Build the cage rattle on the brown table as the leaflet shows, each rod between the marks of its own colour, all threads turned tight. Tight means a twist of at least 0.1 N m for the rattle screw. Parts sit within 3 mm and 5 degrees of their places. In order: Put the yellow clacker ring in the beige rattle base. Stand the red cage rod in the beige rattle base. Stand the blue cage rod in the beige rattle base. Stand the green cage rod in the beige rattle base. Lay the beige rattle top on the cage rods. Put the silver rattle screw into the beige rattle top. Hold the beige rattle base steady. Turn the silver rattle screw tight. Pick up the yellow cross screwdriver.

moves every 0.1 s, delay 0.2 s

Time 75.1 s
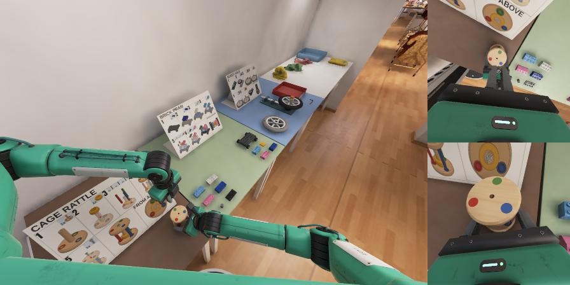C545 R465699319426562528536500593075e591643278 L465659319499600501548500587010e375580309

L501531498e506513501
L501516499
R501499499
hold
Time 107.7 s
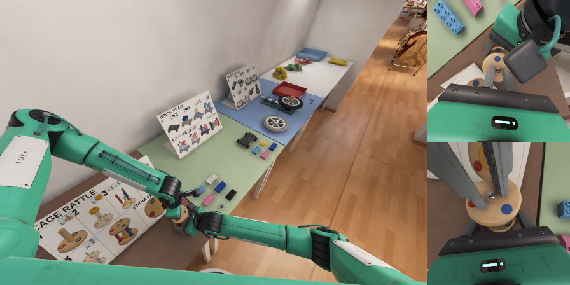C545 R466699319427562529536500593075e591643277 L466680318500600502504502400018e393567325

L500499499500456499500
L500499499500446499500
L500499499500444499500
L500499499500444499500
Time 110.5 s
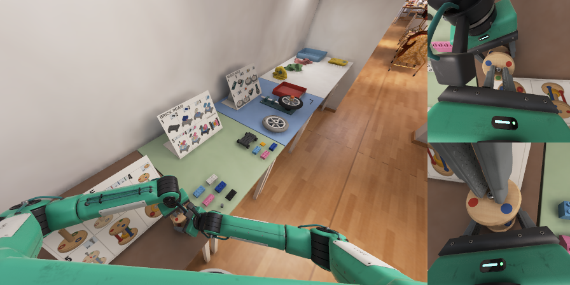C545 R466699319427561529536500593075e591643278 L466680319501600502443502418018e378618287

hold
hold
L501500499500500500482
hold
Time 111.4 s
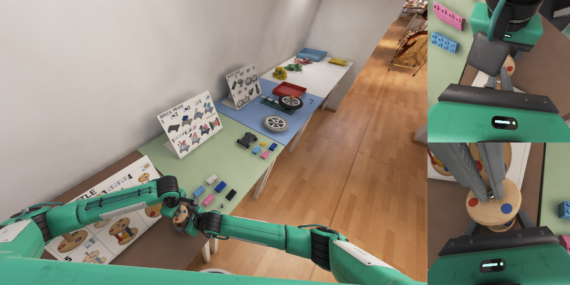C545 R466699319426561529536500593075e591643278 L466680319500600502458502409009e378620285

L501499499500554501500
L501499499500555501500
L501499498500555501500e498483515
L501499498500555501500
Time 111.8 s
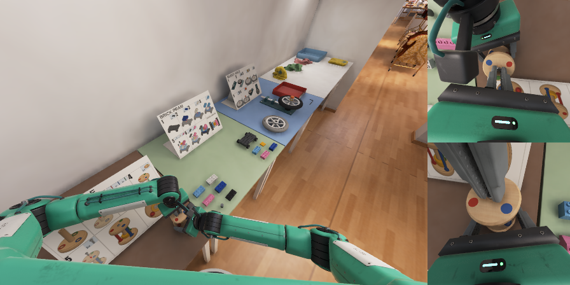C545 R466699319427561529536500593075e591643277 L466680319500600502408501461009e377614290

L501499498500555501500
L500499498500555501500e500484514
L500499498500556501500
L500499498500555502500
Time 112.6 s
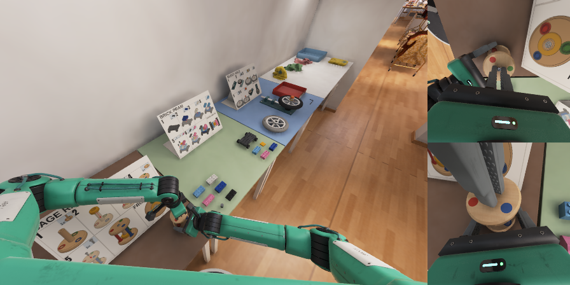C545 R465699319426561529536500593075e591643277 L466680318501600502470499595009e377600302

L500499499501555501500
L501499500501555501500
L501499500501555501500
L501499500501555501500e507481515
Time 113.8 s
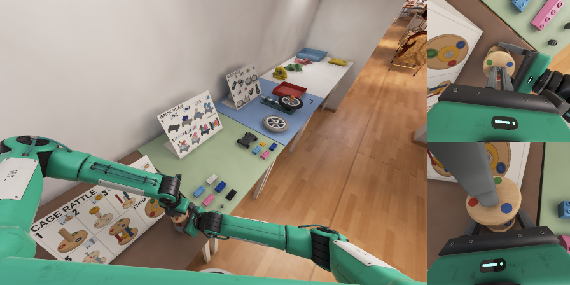C545 R466699319426561529537501593075e591643277 L466680318500600502582501442009e386578318

L504499499500555500500
L504499499500552500500
L503500499501533500500
hold
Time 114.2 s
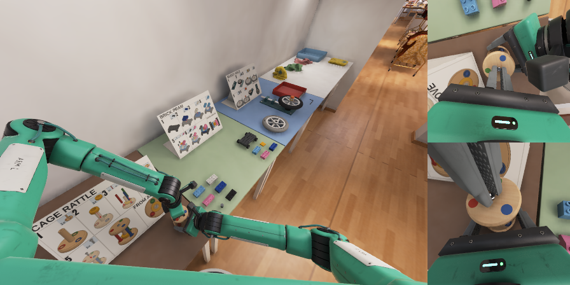C545 R466699319426561529537500593075e591643277 L465680319500600501515502401009e391569324

L503500499500502499500
hold
hold
L502500499500500499510
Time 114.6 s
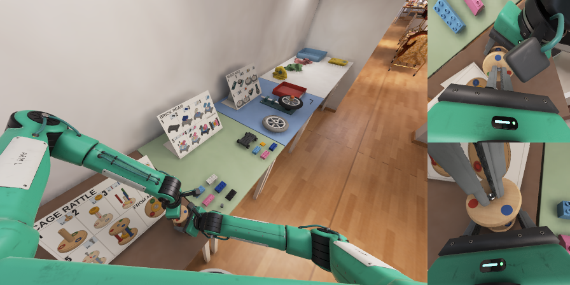C545 R466699319426561529537501593075e591643277 L465680319500600502504502400009e392568324

L501500499500496499509
L500500499500477500500
L500499500500456499500
L500499499500447499500
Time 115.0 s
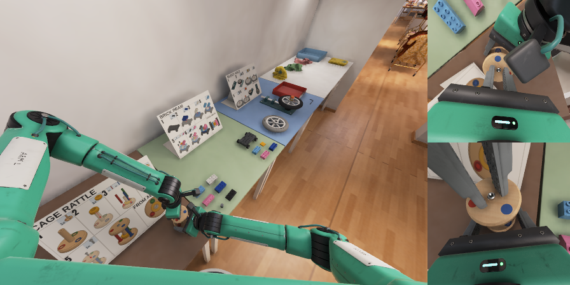C545 R466699319427562529536500593075e591643277 L465680319500600502511502401018e391570323

L500499499500448499500
L501499499500467500500
hold
hold
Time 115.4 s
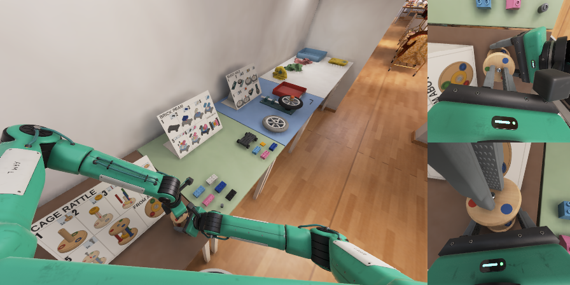C545 R466699319427562529536500593075e591643278 L466680319501600502574501433018e386577318

L501499499500500500482
hold
hold
hold
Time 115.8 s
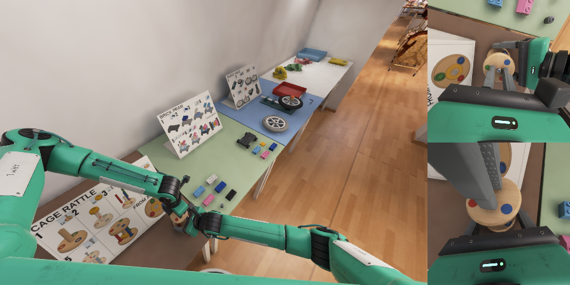C545 R466699319426561529536500593075e591643277 L466680319500600502577501436010e385577318

L501499499500504500500
L501499499501524500500e507489507
L501499499501544501500
L501499499500554501500
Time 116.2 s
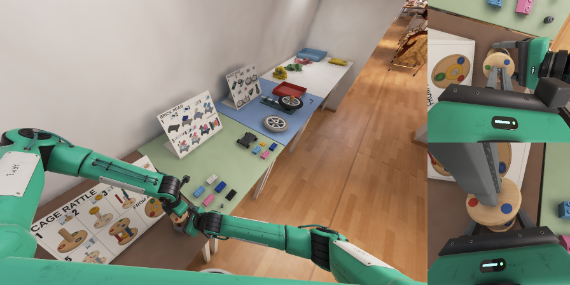C545 R466699319427561529537500593075e591643277 L466680319501600502567501426010e387575319

L501499499500551501500
L501499499500533501500
L501499499500512500500
hold
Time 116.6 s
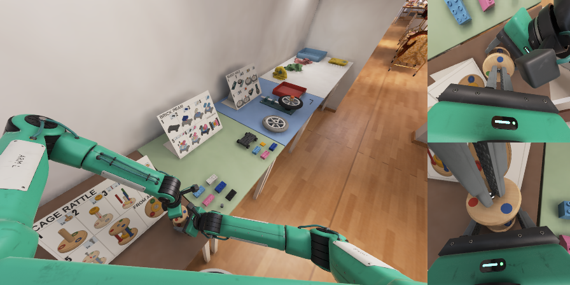C545 R466699319427561529537500593075e591643277 L465680319500600502506502400009e392568324

hold
L500499499501500500517
hold
hold
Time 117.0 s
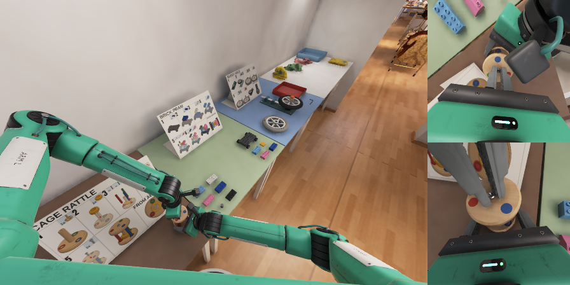C545 R466699319427561529537500593075e591643277 L466680319501600502505502400010e392568324

hold
L501498499
L501488498
L501476499
L501466499500495502500
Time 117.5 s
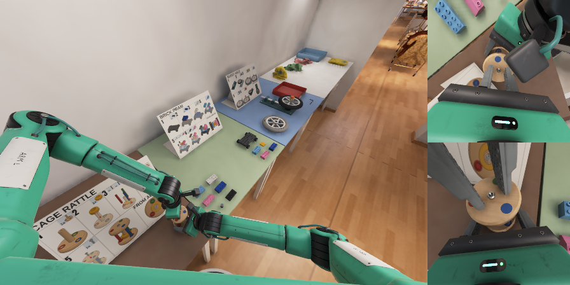C545 R466699319426561529536500593075e591643277 L465679319501600502504502400026e392567324

L500461499500488503500
L500457499501484504500
L499455499501482505500
L499457499501482505500e498474498
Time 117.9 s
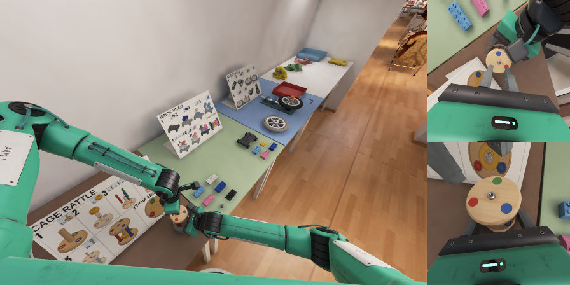C545 R466699319426561529536500593075e591643277 L465664319498600503516503401026e389557323

L498460500502482504500e499474497
L497463501502481504500
L495466501502481505500
L494469502502482505500
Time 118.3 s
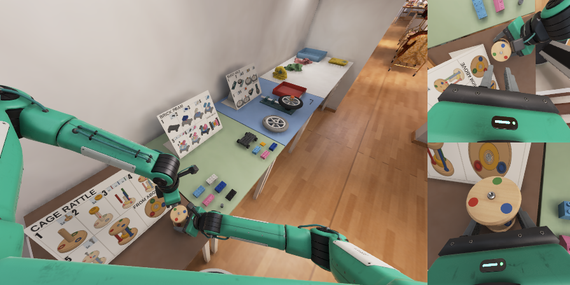C545 R466699319426561529536500593075e591643277 L464644319490599504545508411026e388546321

L492472503502482504500
L490475504502482504500
L489477505502482505500
L487480506503482505500
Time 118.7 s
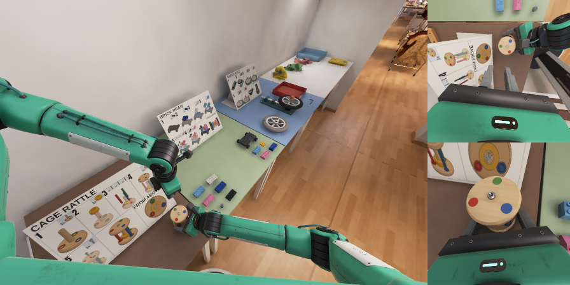C545 R466699319426561529536500593075e591643277 L461633321484599503565513425026e385539318

L486482506503482505500
L483484507503482505500e494489492
L482486508503482504500e491490490
L480488509503482504500e489493489
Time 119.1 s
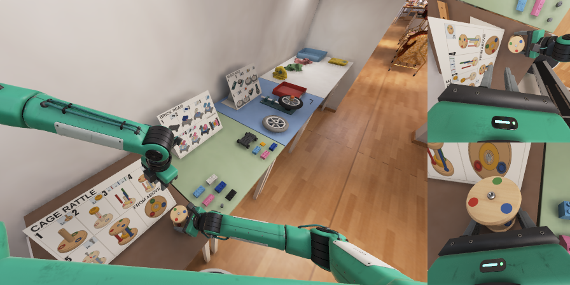C545 R466699319426561529536500593075e591643277 L454624324475597502583522449026e382535315

L478489509504483505532
L477491510504482505500
L476493511504482505500
L474495512504482505500
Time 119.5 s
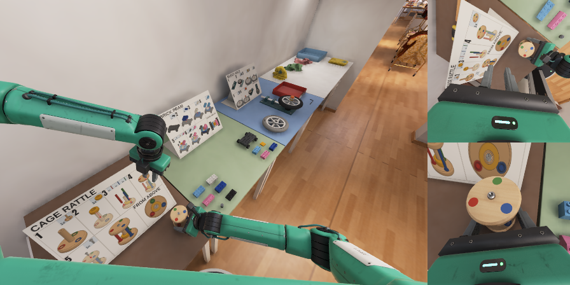C545 R466699319426561529536500593075e591643277 L446620328470595500591529471041e377532309

L473496512504483505500
L472497512504483506500e492500492
L472498513504482506500
L471499513504482505500e488511491
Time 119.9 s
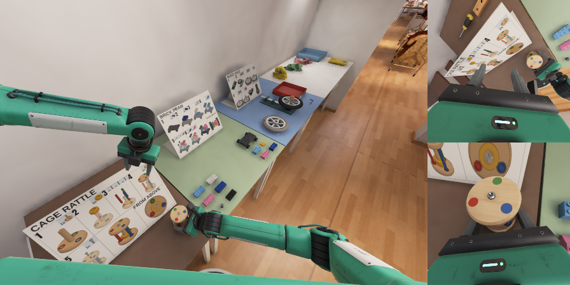C545 R466699319427562529536500593075e591643277 L434618334464593496593536498058e372532305

L470500513505483505500e486515490
L468502513505483506500
L469502514505483506500
L470503514505483506500
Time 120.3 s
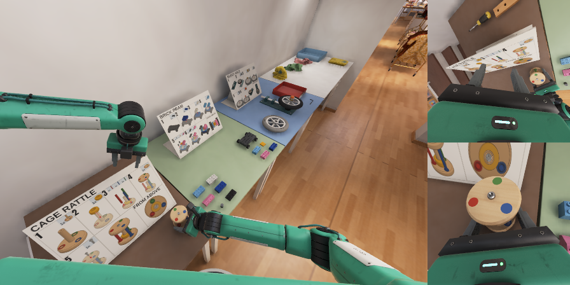C545 R466699319427562529536500593075e591643277 L421619340459591492587542525058e367537300

L470504513505483506500
L469506513505482506500
L470507513505483506500e499504500
L470508512505483506500e500503501
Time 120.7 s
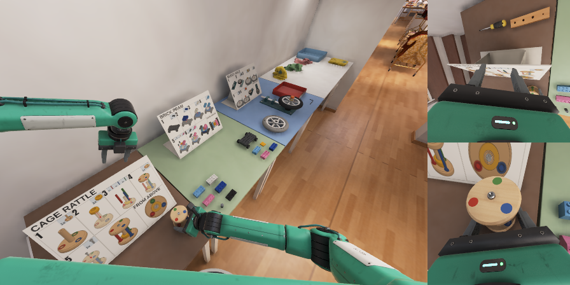C545 R466699319426561529536500593075e591643277 L407621347454588487574546550058e364540298

L471508512506483506500e500504501
L472509511506483506500e500507502
L473509511506484506500e500512503
L473511510506484507500e499516503
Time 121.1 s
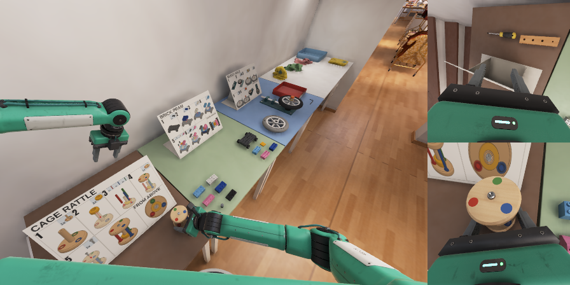C545 R466699319426561529536500593075e591643277 L393625352451585481554546570058e364541298

L474513509505483507500
L476514508505483507500
L478514508506484507500
L479516507506484507500
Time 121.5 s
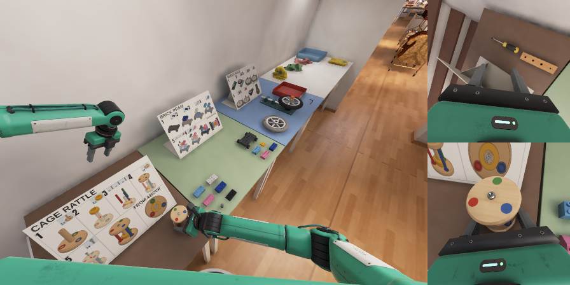C545 R466699319427562529537500593075e591643277 L381631357449582475529544585058e364547299

L480517505506484507500
L482519504506484507500
L484520504506484507500
L485522503506484508500e507520509
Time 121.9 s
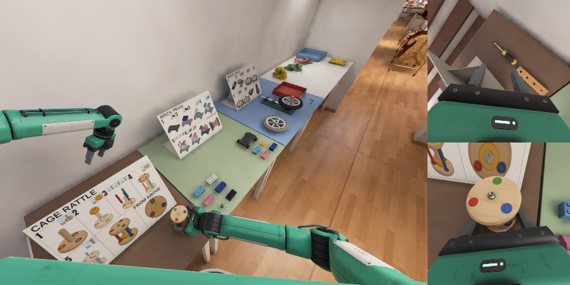C545 R466699319427561529536500593075e591643277 L372638360447579469503538592058e366552302

L486524501506484508500e507523509
Re499498504 L487526499506484508500
L489527499506484508500
L491530498506484508500
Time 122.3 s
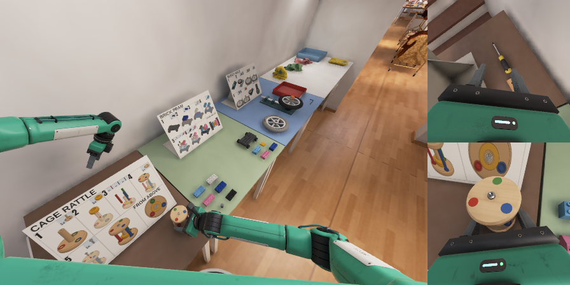C545 R466698319427562529536500593075e592642278 L365648362447576463476529593058e369559306

L492534496506484508500
L492536495506484508500
L493538495506484508500
L494539494505485508500
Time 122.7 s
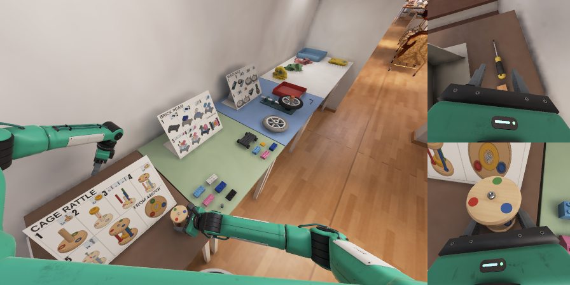C545 R466699319426561529536500593075e591643278 L361663361448573456451517586058e374570310

L494540493505486508500
L495537493505488507500
L497529495504491505500
L499516496502495503500
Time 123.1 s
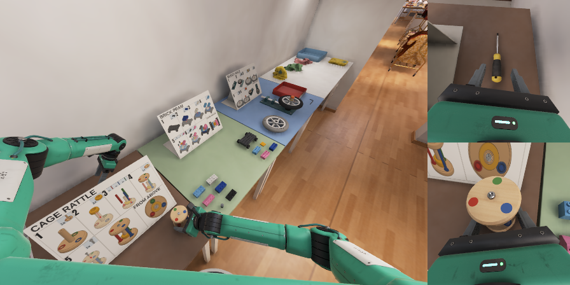C545 R466699319426561529536500593075e591643278 L357681359450571450432504573058e382585313

L501505498
hold
hold
L497508493
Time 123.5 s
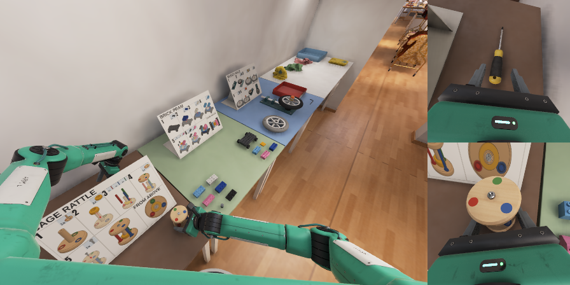C545 R466699319426561529536500593075e591643278 L357688359451570449427499569058e385589314

L494518488e506512499
L494521489
L496517493
L498511495
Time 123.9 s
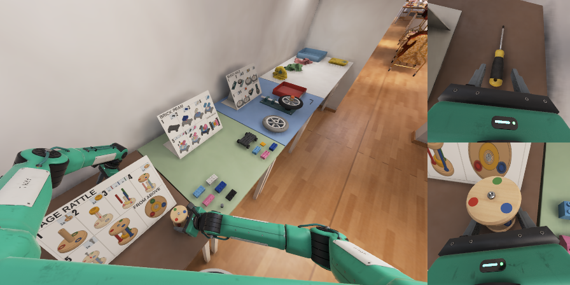C545 R466699319426561529536500593075e591643278 L355694356451570449427499569058e387593313

L499505496
hold
L501499499
L501498499501500500460
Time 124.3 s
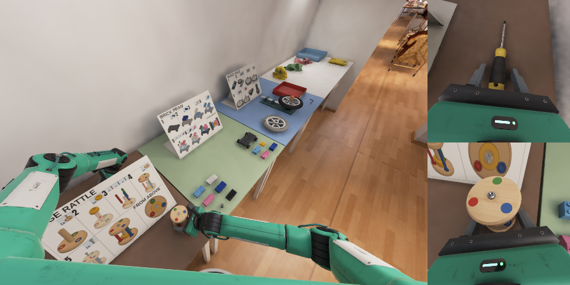C545 R466699319426561529536500593075e591643278 L354698354451570449428499569058e388596313

L501498499500500500460
L500498499500500500460
L501499498500500500490
L501498498500500501490
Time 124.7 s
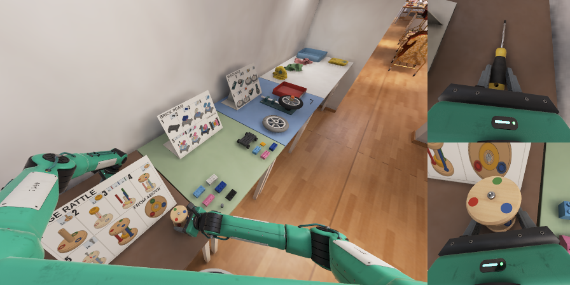C545 R466699319426561529536500593075e591643278 L354698355451571449428499569033e388596313

L501498498500500501490
hold
hold
hold
hold
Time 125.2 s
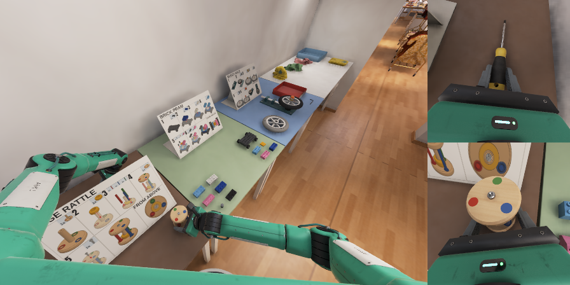C545 R466699319426561529536500593075e591643278 L354698354450570449428499569033e388596313

L501487499
L501475498500501500500
L502466497501502499500
L505461494502504498500e472462490
L506454493503505496500e469456486
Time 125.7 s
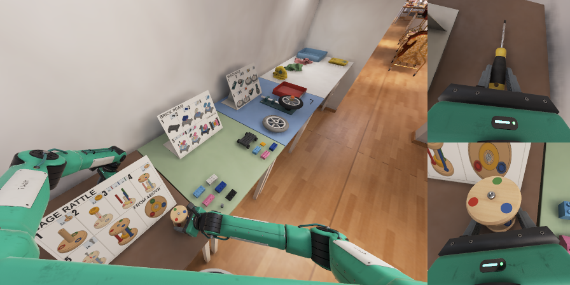C545 R466699319426561529536500593075e591643278 L354687354450571451429499571033e381587311

L507451492503506496500
L508448491503507496500
L509447490503507496500
L510446489504507495500
